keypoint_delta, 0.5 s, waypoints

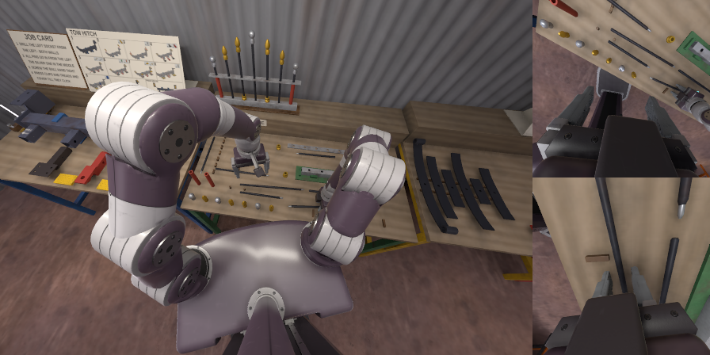R 277 877 321, -1 100 -1, 3 1 100, 36. L -53 567 340, 0 100 0, 98 0 19, 94. Base. Camera 902, 0 87 48, 100 0 0

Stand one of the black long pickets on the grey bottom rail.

R499511499501501501501500501 L500500500
